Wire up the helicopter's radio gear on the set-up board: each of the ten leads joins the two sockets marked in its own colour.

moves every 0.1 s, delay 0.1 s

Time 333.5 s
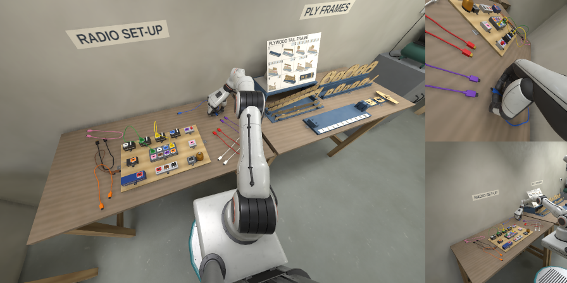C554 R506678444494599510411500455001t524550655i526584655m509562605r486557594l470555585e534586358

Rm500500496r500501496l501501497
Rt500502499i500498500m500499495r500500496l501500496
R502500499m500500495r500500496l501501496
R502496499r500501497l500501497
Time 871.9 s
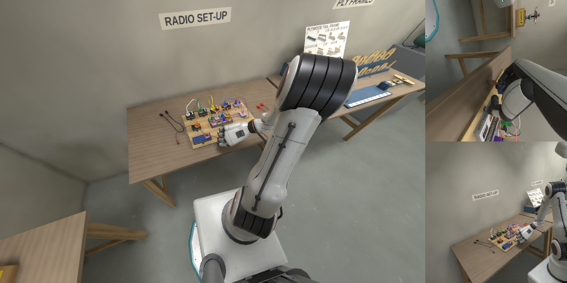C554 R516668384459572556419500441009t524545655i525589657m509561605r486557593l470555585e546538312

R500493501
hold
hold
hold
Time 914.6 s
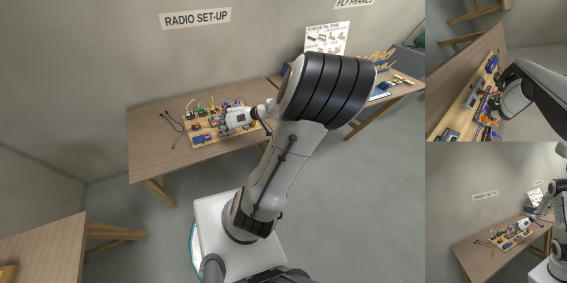C554 R522654398477574563406500465041t524527672i521617677m509561605r486557594l470556585e541533302

Rt497467499
Ri501507498
hold
hold
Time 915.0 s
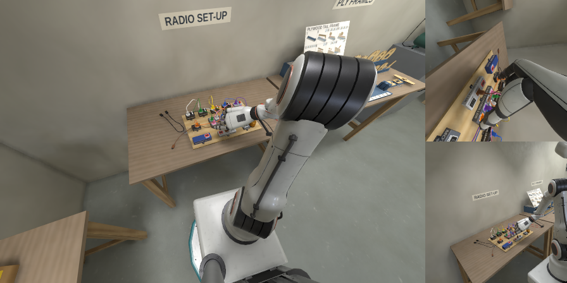C554 R522654398477574563406500465099t521485675i521648676m509561605r486557594l470556585e541533302

Rt500506501i500493501
Rt500511501i500489502
Rt500513501i500489501
Rt500512500i500489500
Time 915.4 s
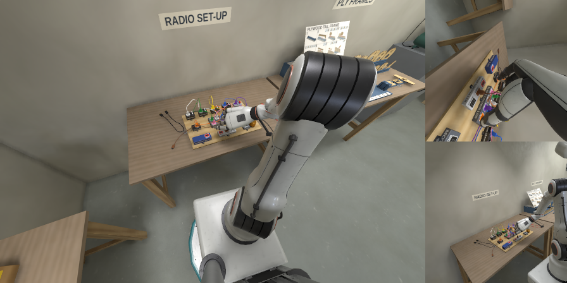C554 R522654398477574563406500465085t522494677i521639678m509561605r486557594l470556585e541533302

Rt500512500i500488500
Rt500512500i500488500
Rt500512500i500488500
Rt500511500i500488500
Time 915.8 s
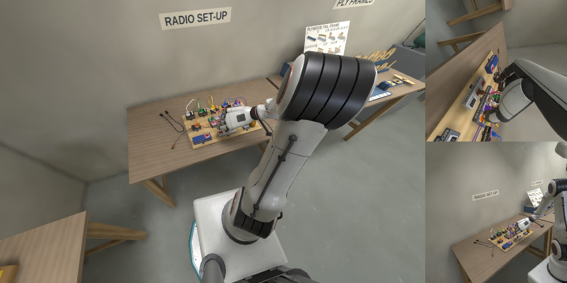C554 R522654398477574563406500465059t522511677i521621678m509561605r486557594l470556585e541533302

Rt500510500i500488500
Rt500510500i500488500
Rt500509500i500488500
Rt500509500i500488500
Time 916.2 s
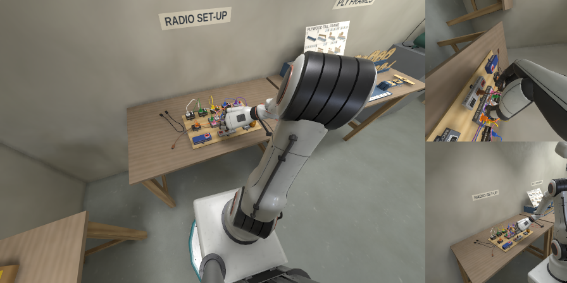C554 R522654398477574563406500465041t522522677i521608678m509561605r486557594l470556585e541533302

Rt500509500i500488500
Rt500510500i500488500
Rt500511500i500489500
Rt500511500i500494500
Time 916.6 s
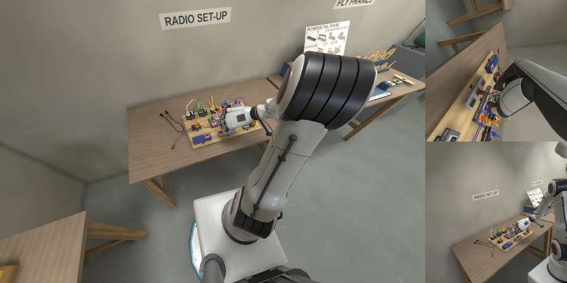C554 R522654398477574563406500465019t522536677i522591678m509561605r486557594l470556585e541533302

Rt500503500i500498500
Rt501508498i502488497m500500499r500501498l501500498
Rt500501500i500498500m500500501r500501500l501500500
Rt499503500
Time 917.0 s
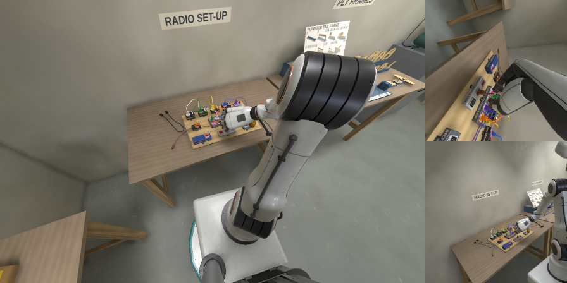C554 R522654398477574563406500465007t522544676i523582677m509561604r486557593l470556584e541533302

Rt499499501i499503501r500500501
Rt501510497i502489497m500500497r500500498l500500498
Rt500502500i500502500m499500500r500499500l500499500
hold
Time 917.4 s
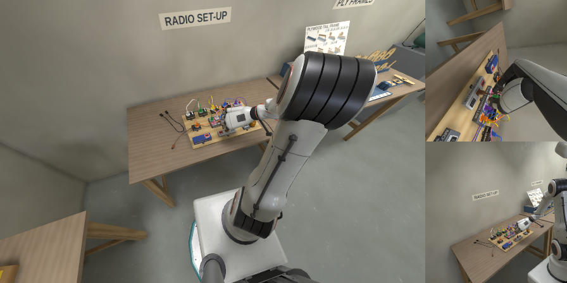C554 R522654398477574563406500465000t522549675i523580677m509561604r486557593l470556584e541533302

Rr500500501l500500501
hold
hold
R500505499
R500511499
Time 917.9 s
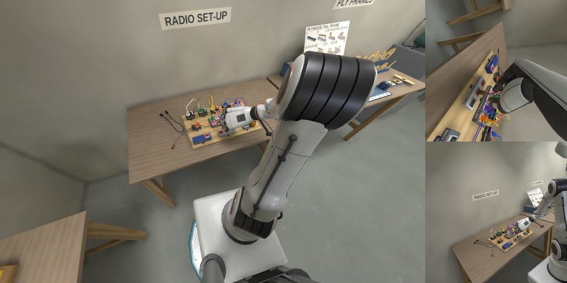C554 R522654398477574563406500465007t521546677i522586678m508562606r486557594l470556585e541533302

R500513499
R500511499
R500506499
hold
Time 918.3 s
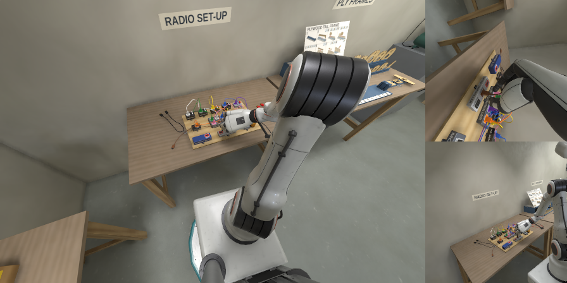C554 R522659398477574563406500465007t521546677i522586678m508562606r486557594l470556585e542534305

hold
R500505500
R499511500
R499511499
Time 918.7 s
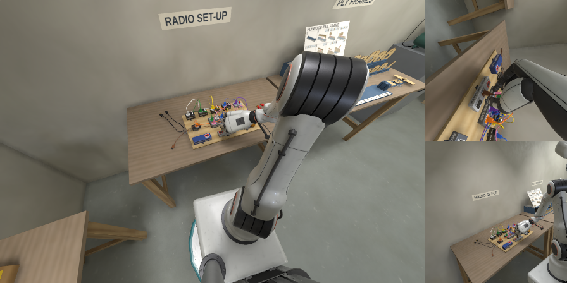C554 R522661399477574563406500465007t521546677i522586678m508562606r486557594l470556585e543535307

R500507499
R500503499
hold
R500499499i500501500
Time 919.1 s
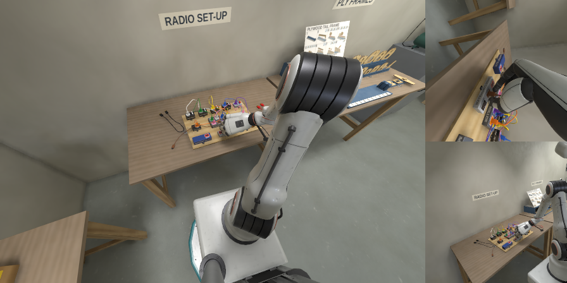C554 R522664398477574563406500466007t521546677i522586678m508562606r486557594l470556585e544536309

hold
Rt500503500i500498500
Rt500505500i500496500
Rt500505500
Rt500505500i501496500
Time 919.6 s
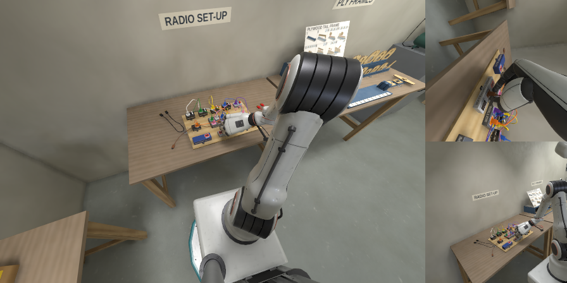C554 R522664398477574563406500466002t522549677i523583678m508562606r486557594l470556585e544536309

Rt500499500i500496500
Rt500507498i500493498m500500499
Rt502522492i503480492m501500496r500501496l500500497
Rt504536485i506468485m501499495r500500496l501500496
